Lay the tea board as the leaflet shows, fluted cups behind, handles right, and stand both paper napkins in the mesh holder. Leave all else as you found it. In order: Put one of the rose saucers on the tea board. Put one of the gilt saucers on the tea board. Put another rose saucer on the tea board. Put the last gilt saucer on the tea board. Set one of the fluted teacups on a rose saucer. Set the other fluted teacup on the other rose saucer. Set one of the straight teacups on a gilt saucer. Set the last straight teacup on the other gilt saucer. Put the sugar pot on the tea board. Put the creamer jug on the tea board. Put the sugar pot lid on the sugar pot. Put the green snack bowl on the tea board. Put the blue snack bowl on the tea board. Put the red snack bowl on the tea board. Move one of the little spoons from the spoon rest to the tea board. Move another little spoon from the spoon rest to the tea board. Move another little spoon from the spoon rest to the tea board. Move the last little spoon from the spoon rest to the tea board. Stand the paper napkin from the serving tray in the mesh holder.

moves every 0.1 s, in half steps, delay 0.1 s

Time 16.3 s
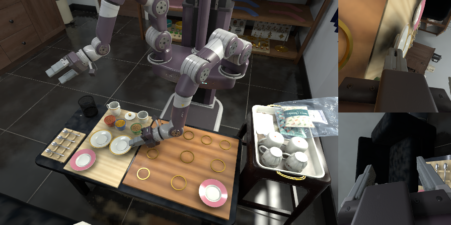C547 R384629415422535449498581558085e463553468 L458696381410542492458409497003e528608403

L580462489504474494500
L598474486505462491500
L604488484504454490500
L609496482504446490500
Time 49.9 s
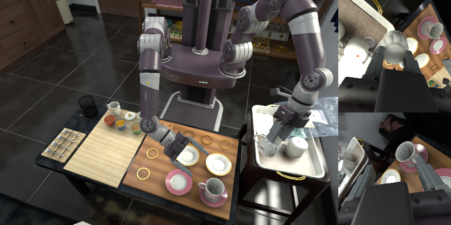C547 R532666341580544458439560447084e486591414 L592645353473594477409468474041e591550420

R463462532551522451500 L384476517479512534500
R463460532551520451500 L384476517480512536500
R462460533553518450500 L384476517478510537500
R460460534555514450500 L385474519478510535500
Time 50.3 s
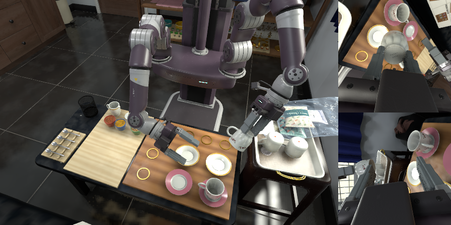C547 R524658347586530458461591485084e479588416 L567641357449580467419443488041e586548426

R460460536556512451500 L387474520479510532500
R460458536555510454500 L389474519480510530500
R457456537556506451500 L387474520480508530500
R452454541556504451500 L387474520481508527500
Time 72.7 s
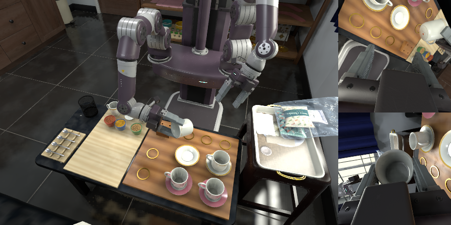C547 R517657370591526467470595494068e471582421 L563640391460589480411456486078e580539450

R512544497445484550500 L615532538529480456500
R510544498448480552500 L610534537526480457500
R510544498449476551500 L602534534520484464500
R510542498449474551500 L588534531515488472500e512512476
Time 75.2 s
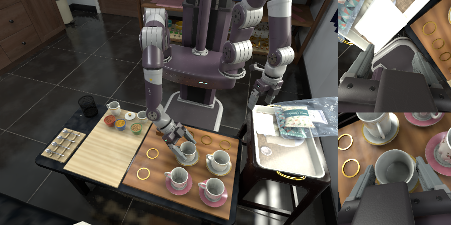C547 R527691368563569465449502414082e489589420 L600654402500600499407500463078e585541442

R491482506
R487464510
R478450515500500500503
R467448526501500502492
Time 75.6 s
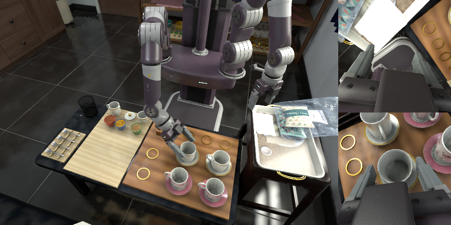C547 R525686369563569464449502414082e488585421 L600654402500600499407500463078e585541442

R453456543503504503500
R439470562504508505500
R430484572507514506500
R427494575510518509500
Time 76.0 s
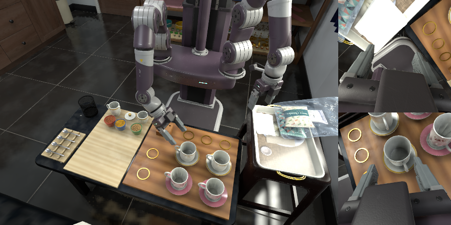C547 R512678381558572462443502418074e482573432 L600654402500600499407500463078e585541442

R426500573510522509500
R425502576510522509500
R423502577511522511500
R425504576509522511500
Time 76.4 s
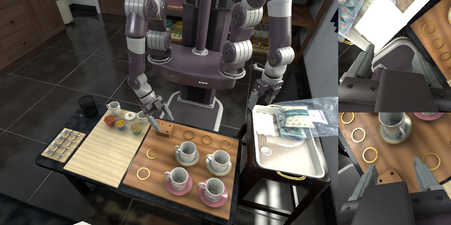C547 R498677395549577459432504427074e477568439 L600654402500600499407500463078e585541442

R425506576508524510500
R424510574508524510500
R424520574508522510500
R430532572507520508500
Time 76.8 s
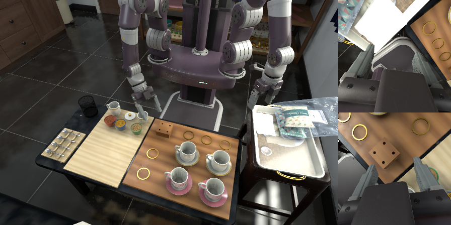C547 R481680413535583456419502441074e468564452 L600654402500600499407500463078e585541442

R439542562505518507500e463528530 Le502500499
R449548551505512507500
R465540536504506505500
R479530522
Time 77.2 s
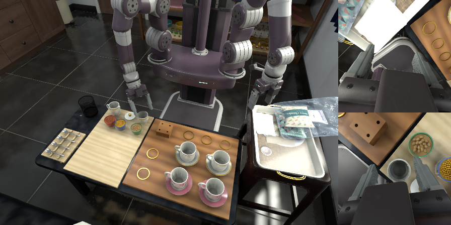C547 R471688423528585455415501448074e462569456 L600654402500600499407500463078e585541442

R489516511501502502500
hold
hold
hold
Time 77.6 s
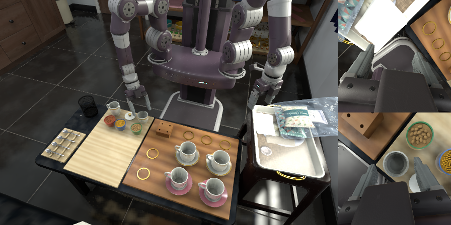C547 R469691425527585455414501449074e459573457 L600654402500600499407500463078e585541442

R499514498
R498528494
R501530493
R504526494501500502500
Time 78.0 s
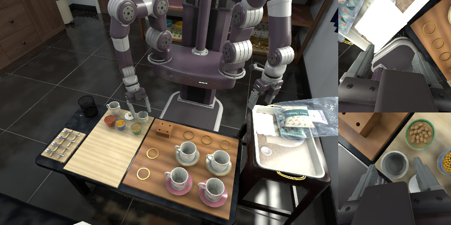C547 R469695424528585456414501449074e458575456 L600654402500600499407500463078e585541442

R503520492
R505516491
R504508494
R502502499
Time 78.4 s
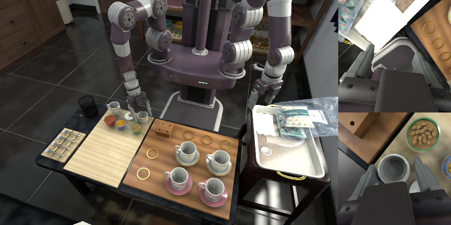C547 R470699422527586456414501449074e458580453 L600654402500600499407500463078e585541442

hold
R498500501500500500470
hold
hold
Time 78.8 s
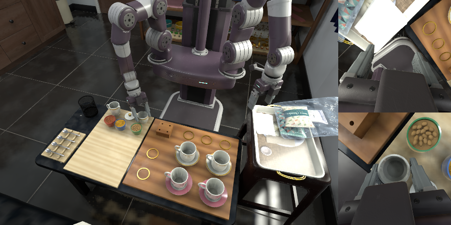C547 R470699423527586456414501449055e458581453 L600654402500600499407500463078e585541442

hold
R500494500
R502476499
R502454495
R502432484498498501500
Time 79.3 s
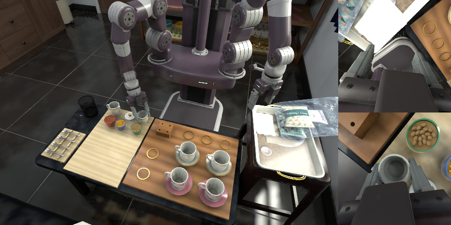C547 R470697422527586456414501449055e458579453 L600654402500600499407500463078e585541442

R504416468
R510420444499496498500
R513436421
R513460404499496498500
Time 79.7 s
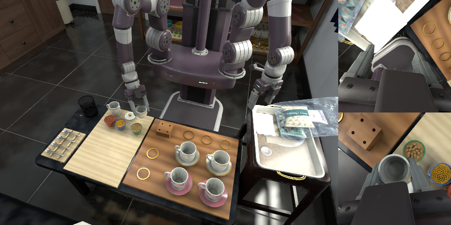C547 R471682416526586456415500448055e465565454 L600654402500600499407500463078e585541442

R514478395499496498500
R515490393499496498500
R513496393
R513498393497498499500
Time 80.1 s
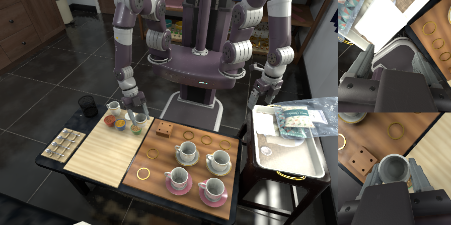C547 R473676394528586458416501446055e468563443 L600654402500600499407500463078e585541442

R513498393497496499500
R513500393
R512506391498498501500
R512522398498498501500
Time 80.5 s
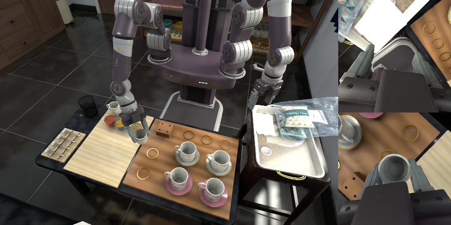C547 R476677369530586458418501443055e471571428 L600654402500600499407500463078e585541442

R511540405498498501500
R509556421497498499500
R506562441
R502552462
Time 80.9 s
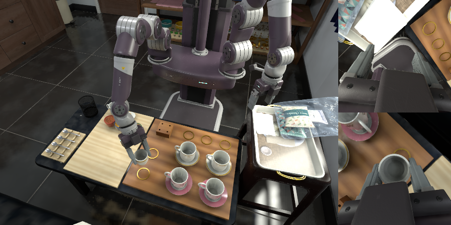C547 R478687350531586459419502442055e471586416 L600654402500600499407500463078e585541442

R502538478
R501518491
R499506498
hold
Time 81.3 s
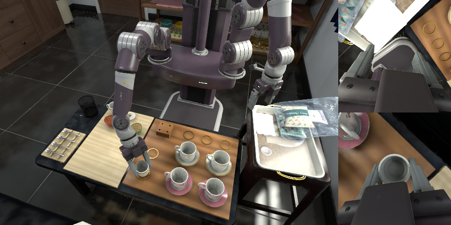C547 R479694346531586458419501442055e471591414 L600654402500600499407500463078e585541442

hold
R500510500
R500520500499500503500
R501520502
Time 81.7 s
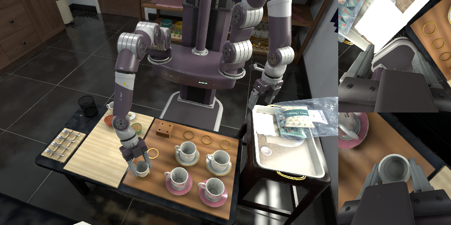C547 R478696346531586458419501442055e471593413 L600654402500600499407500463078e585541442

R501514502
hold
R498502501500500500519
hold
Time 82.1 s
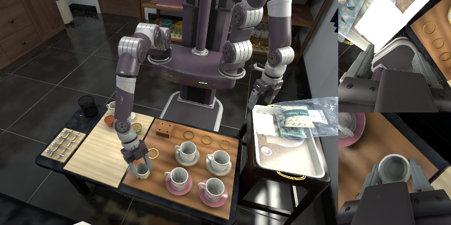C547 R479698346530586458419500442055e471595413 L600654402500600499407500463078e585541442

hold
hold
R501494502
R496476506
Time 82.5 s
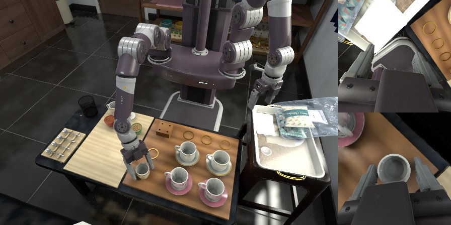C547 R478699346530586458418500442074e471595412 L600654402500600499407500463078e585541442

R492454512
R488436522500498500500
R482428535
R471428555503496501500
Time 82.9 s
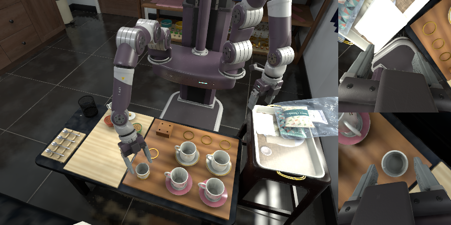C547 R476687350530586458419499441074e470584418 L600654402500600499407500463078e585541442

R460434572506496504500
R452454589507492506500
R447476599507490506500
R445492604509490505500
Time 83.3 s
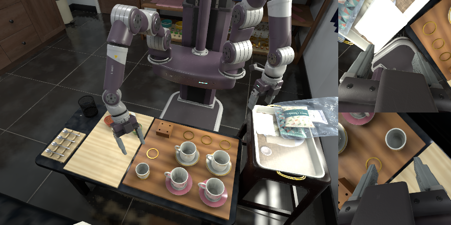C547 R468677365529588461421498438074e467573426 L600654402500600499407500463078e585541442

R443498605509490507500
R443500605509490507500
R444500607509490507500
R444502607509490507500
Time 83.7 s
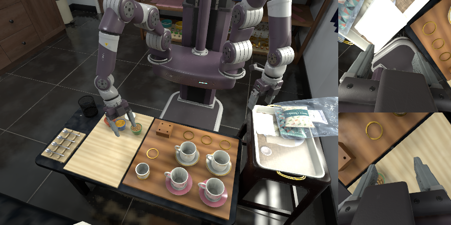C547 R455676390527591469426498432074e459565439 L600654402500600499407500463078e585541442

R443502605509490507500
R443502605509490507500
R444502607509490507500
R444506607509492505500
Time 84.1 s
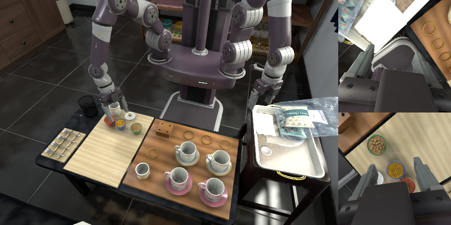C547 R445677409525593474431499428074e454562447 L600654402500600499407500463078e585541442

R446512606509492505500
R449520598508494503500
R455528585506496504500
R465530564
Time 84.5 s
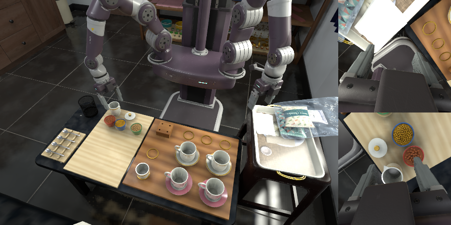C547 R432681431524595479435500424074e444563459 L600654402500600499407500463078e585541442

R480524541
R491512521
R497504508
hold
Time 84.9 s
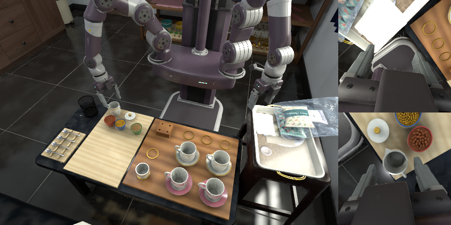C547 R430684437523595480435500424074e441565461 L600654402500600499407500463078e585541442

hold
R502512499
R501526497502500499500
R501532497
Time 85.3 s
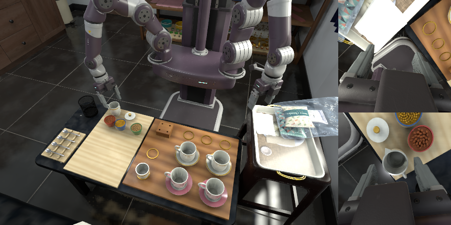C547 R430686437523595481435500424074e440566461 L600654402500600499407500463078e585541442

R503530497
R505524496
R506518498
R504510498
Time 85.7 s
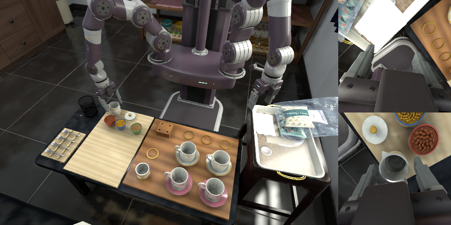C547 R430692436524595481435501424074e437571458 L600654402500600499407500463078e585541442

R502502499
hold
R501498502500500500470
hold
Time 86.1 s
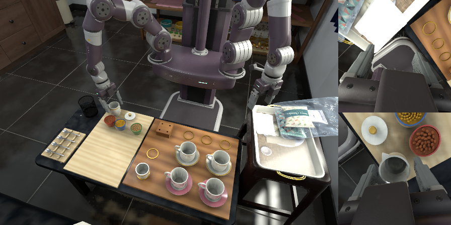C547 R431693436523595481435501424059e436572458 L600654402500600499407500463078e585541442

hold
R500498500
R500494500
R502478499
R505456496
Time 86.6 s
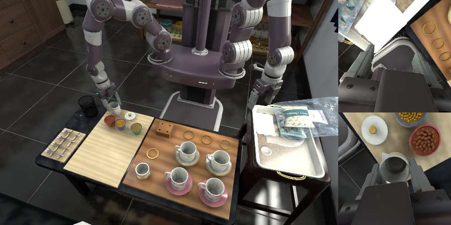C547 R431693436523595481435501424055e437572458 L600654402500600499407500463078e585541442

R513432488
R521418476
R536420462
R550436447
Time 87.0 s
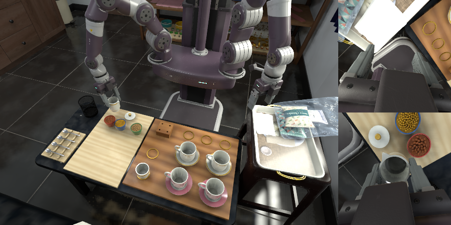C547 R434678432523596481435501424055e448559459 L600654402500600499407500463078e585541442

R562456434
R569476425
R572490421
R570496422
